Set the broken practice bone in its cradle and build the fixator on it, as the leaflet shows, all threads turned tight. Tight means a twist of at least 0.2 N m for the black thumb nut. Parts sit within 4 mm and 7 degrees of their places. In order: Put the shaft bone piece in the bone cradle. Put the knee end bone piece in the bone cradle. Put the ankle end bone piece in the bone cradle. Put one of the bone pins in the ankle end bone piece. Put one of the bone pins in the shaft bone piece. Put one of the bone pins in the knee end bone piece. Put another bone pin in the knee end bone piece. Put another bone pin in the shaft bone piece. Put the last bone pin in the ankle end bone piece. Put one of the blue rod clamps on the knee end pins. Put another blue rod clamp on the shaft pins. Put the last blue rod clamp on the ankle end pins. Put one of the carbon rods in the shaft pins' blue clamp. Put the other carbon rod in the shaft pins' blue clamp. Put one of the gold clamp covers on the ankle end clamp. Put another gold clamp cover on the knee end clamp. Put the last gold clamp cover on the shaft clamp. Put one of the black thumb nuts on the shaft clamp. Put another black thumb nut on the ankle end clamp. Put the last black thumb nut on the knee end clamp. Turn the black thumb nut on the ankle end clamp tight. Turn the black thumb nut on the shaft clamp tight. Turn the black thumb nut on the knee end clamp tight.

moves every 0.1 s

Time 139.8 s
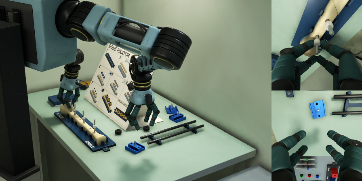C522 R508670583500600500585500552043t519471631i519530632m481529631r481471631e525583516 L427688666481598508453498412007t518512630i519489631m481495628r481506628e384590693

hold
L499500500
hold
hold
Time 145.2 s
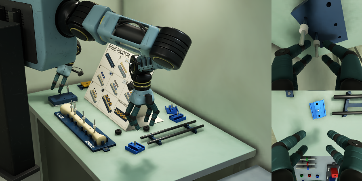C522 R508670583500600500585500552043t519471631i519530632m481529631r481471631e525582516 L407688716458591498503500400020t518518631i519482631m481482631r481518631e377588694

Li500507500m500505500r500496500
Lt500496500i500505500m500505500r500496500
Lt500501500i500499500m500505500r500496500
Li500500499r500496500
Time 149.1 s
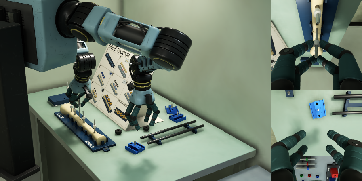C522 R508670583500600500585500552043t519471631i519530632m481529631r481471631e525583516 L441678648477591536415499447007t518511630i519488631m481495628r481506628e416588682

hold
hold
hold
L499501498501500499500
L500502497502500499500t500489496i500521490
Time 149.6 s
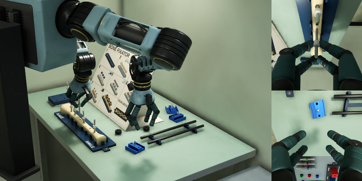C522 R508670583500600500585500552043t519471631i519530632m481529631r481471631e525583516 L441678648477590536415500447007t518511630i519488631m481495628r481506628e416588682

L500504496503500499500
L500504496
L499504497502500500500
L499503499
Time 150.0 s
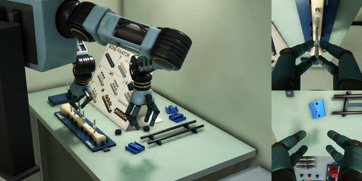C522 R508670583500600500585500552043t519471631i519530632m481529631r481471631e525583516 L441679647478589539415502447007t518512631i519489631m481495628r481506628e418590680

L499503500
L499503500
L498504499
L498504499
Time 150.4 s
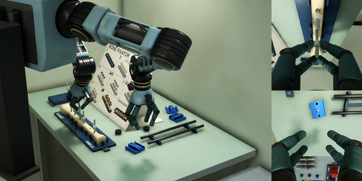C522 R508670583500600500585500552043t519471631i519530632m481529631r481471631e525583516 L442681647478589539415502447007t518512631i519489631m481495628r481506628e418591679

L498504500
L499503500
hold
hold
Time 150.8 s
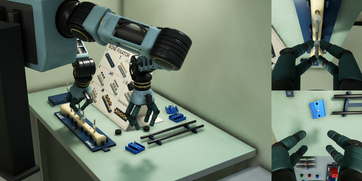C522 R508670583500600500585500552043t519471631i519530632m481529631r481471631e525583516 L442682647478589539415502447007t518512631i519489631m481495628r481506628e418591679

hold
L498502500
L498505500
L499508500499500500500
L500510501499500501500
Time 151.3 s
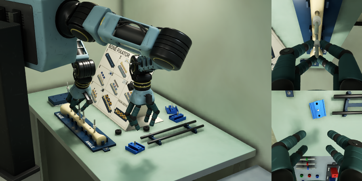C522 R508670583500600500585500552043t519471631i519530632m481529631r481471631e525583516 L441683647477589539415502447007t518512631i519489631m481495628r481506628e418592679

L500510501
L500509501499500502500
L500507500
L500505500499500501500
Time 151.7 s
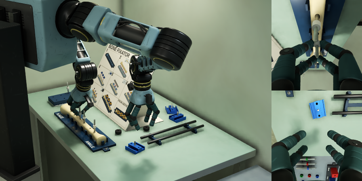C522 R508670583500600500585500552043t519471631i519530632m481529631r481471631e525583516 L442686647476589538415499447007t518512631i519489631m481495628r481506628e419594678

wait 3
Lt500491496i500515493m500509496r500491496
Lt500497499i500505498m500503499r500497499
Lt500501500i500499500m500499500r500501500
L498500500t500503500i500497500m500497500r500503500
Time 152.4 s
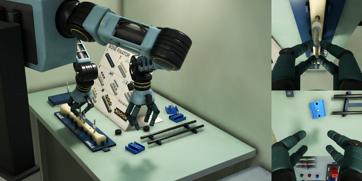C522 R508670583500600500585500552043t519471631i519530632m481529631r481471631e525583516 L442687647475590537415499447010t518513631i519487631m481494629r481508629e419594677

Lt500505500i500495500m500495500r500505500
Lt500507500i500493500m500490501r500509501
Lm500490502r500509502
Lt500503500m500491502r500508502
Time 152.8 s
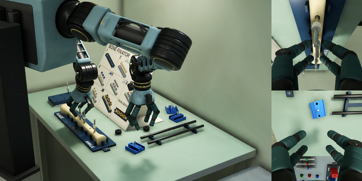C522 R508670583500600500585500552043t519471631i519530632m481529631r481471631e525583516 L442687647475589537415499447023t518520631i519481631m481485630r481516630e418594677

L499498500
L499492500r500503501
L499483500m500498501
L499472500
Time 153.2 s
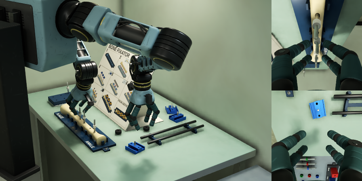C522 R508670583500600500585500552043t519471631i519530632m481529631r481471631e525583516 L442684647476590537415499447024t518520631i519480631m481481631r481519631e418593678

L497466503r500501500
L493467516500497500500
L487472532500494500500
L482482548500490500500
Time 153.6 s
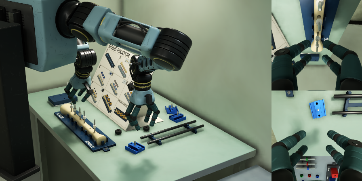C522 R508670583500600500585500552043t519471631i519530632m481529631r481471631e525583516 L440673653475590536417499444024t518520631i519480631m481480631r481520631e414586683

L478491558500488500500
L476497563500488500500
L476499565500488499500
L476500565500488499500
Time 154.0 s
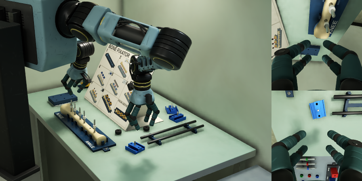C522 R508670583500600500585500552043t519471631i519530632m481529631r481471631e525583516 L433672674470590531426499433024t518520631i519480631m481480631r481520631e399579692

L476500564500487499500
L476500564500487499500
L476499565501487499500e460501505
L476499565501488500500e463503503
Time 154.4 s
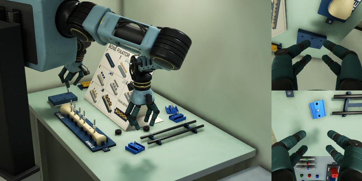C522 R508670583500600500585500552043t519471631i519530632m481529631r481471631e525583516 L425672696467591526437499422024t518520631i519480631m481480631r481520631e385577695

L476500565501488500500
L476502562501488500500
L479503558501489499500
L482508547501491499500
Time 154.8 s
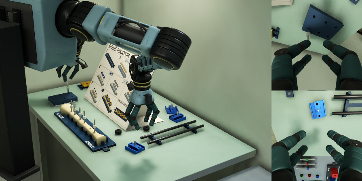C522 R508670583500600500585500552043t519471631i519530632m481529631r481471631e525583516 L418673717464591521448499414024t518520631i519480631m481480631r481520631e377578696

L487512535501493499500
L492511520
hold
hold
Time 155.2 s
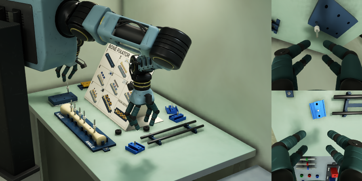C522 R508670583500600500585500552043t519471631i519530632m481529631r481471631e525583516 L415676724463591520453500412024t518520631i519480631m481480631r481520631e377580695

L499500499
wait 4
L500500499
hold
hold
L500499499
hold
hold
